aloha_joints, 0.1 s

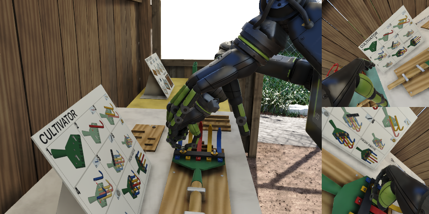R joints 102 26 -105 113 58 -76 94, 479 -39 60, 0 0 -100, 100 1 0, 3, tips 18 34 106, 18 58 108, 6 45 63, -10 42 56, -22 42 51. L joints 95 73 -52 118 86 -101 41, 403 329 272, 0 0 -100, -100 0 0, 96, tips 15 12 123, 21 -106 124, 4 -106 125, -13 -107 122, -28 -104 102. Torso joints 327. Base. Camera 406 814 451, 16 -95 -28, -99 -16 -1
[1.665, 1.272, -0.904, 2.056, 1.495, -1.763, 0.724, 1.00, 0.015, 0.012, 0.123, 0.021, -0.106, 0.124, 0.004, -0.106, 0.125, -0.013, -0.107, 0.122, -0.028, -0.104, 0.102, 1.784, 0.448, -1.841, 1.971, 1.017, -1.320, 1.638, 0.03, 0.018, 0.034, 0.106, 0.018, 0.058, 0.108, 0.006, 0.045, 0.063, -0.010, 0.042, 0.056, -0.022, 0.042, 0.051, 0.327, 0.000, 0.000, 0.000]

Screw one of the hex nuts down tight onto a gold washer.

[1.665, 1.272, -0.904, 2.056, 1.495, -1.763, 0.724, 1.00, 0.015, 0.012, 0.123, 0.021, -0.106, 0.124, 0.004, -0.106, 0.125, -0.013, -0.107, 0.122, -0.028, -0.104, 0.102, 1.783, 0.444, -1.840, 1.968, 1.017, -1.322, 1.639, 0.00, 0.018, 0.037, 0.105, 0.019, 0.053, 0.105, 0.006, 0.045, 0.063, -0.011, 0.042, 0.056, -0.021, 0.041, 0.051, 0.327, 0.000, 0.000, 0.000]
